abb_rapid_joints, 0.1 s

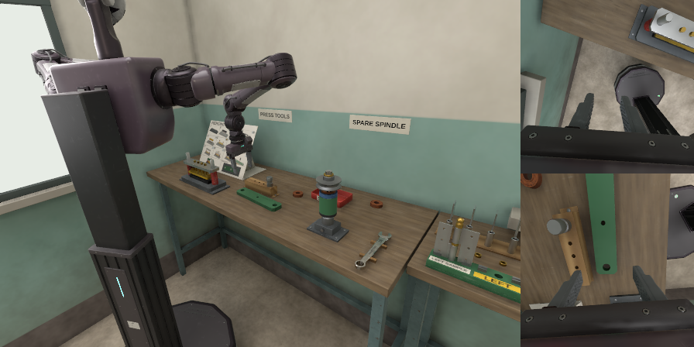R joints 103 65 -126 126 -67 -14 91, 364 -272 148, 7 -5 -100, -83 55 -8, 73. L joints 131 55 -127 114 -80 20 -52, 440 271 316, 0 0 -100, -27 -96 0, 38. Torso joints 872. Base. Camera -684 -657 561, 89 26 -37, 25 -97 -8
T_ROB_R: MoveAbsJ [103.0,64.6,-125.5,125.8,-67.3,-13.9,90.9], vmax, fine, tool0;
T_ROB_R: g_MoveTo 73.5;
T_ROB_L: MoveAbsJ [131.4,54.6,-126.6,113.6,-79.5,20.2,-52.1], vmax, fine, tool0;
T_ROB_L: g_MoveTo 38.4;
Set_torso [871.7];
Set_base [0.0,0.0,0.0];

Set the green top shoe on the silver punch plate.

T_ROB_R: MoveAbsJ [96.3,74.7,-124.2,124.5,-64.3,-19.3,80.2], vmax, fine, tool0;
T_ROB_L: MoveAbsJ [131.3,54.5,-126.4,113.4,-79.6,20.2,-52.2], vmax, fine, tool0;
Set_base [-0.1,0.1,0.0];
